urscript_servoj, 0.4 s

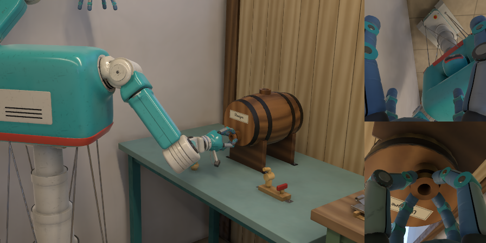R joints -17 41 -7 106 -60 -52 29, 396 -590 138, 75 -66 -1, 63 72 29, 29, tips 0 -22 122, 21 0 122, 0 21 122, -21 0 122. L joints 147 14 -92 36 -36 115 -30, 349 -57 641, 0 0 -100, 0 -100 0, 126, tips 0 73 123, 73 0 123, 0 -73 123, -73 0 123. Torso joints 446. Base. Camera -1355 -784 705, 94 21 -28, 22 -97 1
servoj([-0.2983, 0.7185, -0.1217, 1.8463, -1.0411, -0.9123, 0.4996]) # right
rq_move(196) # right
set_thumb([0.000, -0.022, 0.122]) # right
set_index([0.021, 0.000, 0.122]) # right
set_middle([0.000, 0.021, 0.122]) # right
set_ring([-0.021, 0.000, 0.122]) # right
servoj([2.5700, 0.2503, -1.5981, 0.6210, -0.6222, 2.0107, -0.5170]) # left
rq_move(0) # left
set_thumb([0.000, 0.073, 0.123]) # left
set_index([0.073, 0.000, 0.123]) # left
set_middle([0.000, -0.073, 0.123]) # left
set_ring([-0.073, 0.000, 0.123]) # left
set_torso([0.446])
set_base([0.000, 0.000, 0.0000])

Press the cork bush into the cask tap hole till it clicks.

servoj([-0.2679, 0.7257, -0.1162, 1.8035, -1.0289, -0.8913, 0.5069]) # right
rq_move(226) # right
set_thumb([0.000, -0.003, 0.112]) # right
set_index([-0.007, -0.001, 0.106]) # right
set_middle([-0.001, -0.005, 0.108]) # right
set_ring([0.007, -0.001, 0.106]) # right
servoj([2.5669, 0.2315, -1.6008, 0.5873, -0.6262, 2.0226, -0.5293]) # left
